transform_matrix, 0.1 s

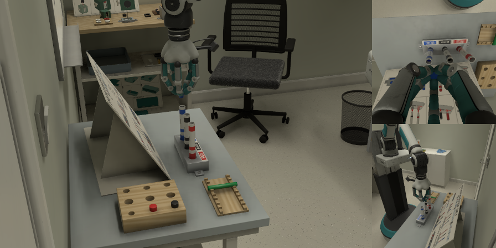R 656 -151 200, 0 0 -100, 61 79 0, 13, tips 0 -14 147, 13 -5 146, 8 12 147, -9 12 147, -14 -5 147. Base. Camera 490 1110 714, 11 -89 -44, -99 -11 -3
matrix: -0.795 0.607 -0.004 0.656 0.607 0.795 0.003 -0.151 0.005 -0.001 -1.000 0.200; gripper: 0.013; thumb: 0.000 -0.014 0.147; index: 0.013 -0.005 0.146; middle: 0.008 0.012 0.147; ring: -0.009 0.012 0.147; little: -0.014 -0.005 0.147
base: 0.000 0.000 0.000

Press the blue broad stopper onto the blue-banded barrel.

matrix: -0.795 0.607 -0.006 0.655 0.607 0.795 -0.002 -0.166 0.003 -0.005 -1.000 0.203; gripper: 0.000; thumb: 0.000 -0.006 0.142; index: 0.002 -0.001 0.140; middle: -0.001 0.001 0.140; ring: -0.001 0.002 0.140; little: -0.002 -0.001 0.140
